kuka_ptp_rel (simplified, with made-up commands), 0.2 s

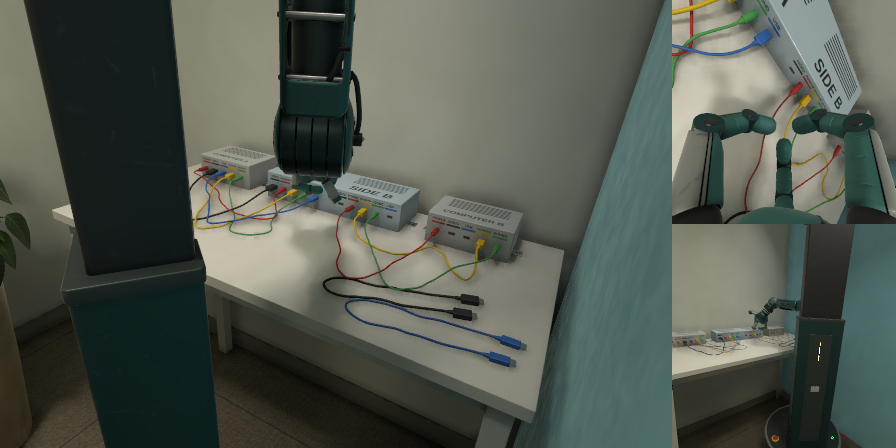R joints -63 -5 98 26 -62 73, 265 366 112, 52 37 -77, 80 -54 27, 22, tips 0 -19 136, 17 10 136, -17 10 136. Torso joints 840. Base. Camera -100 -453 454, 39 82 -43, 91 -40 5

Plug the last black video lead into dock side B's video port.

PTP_REL {A1 5.34, A2 -3.02, A3 2.27, A4 0.14, A5 -0.54, A6 1.22}
GRIP(21.8)
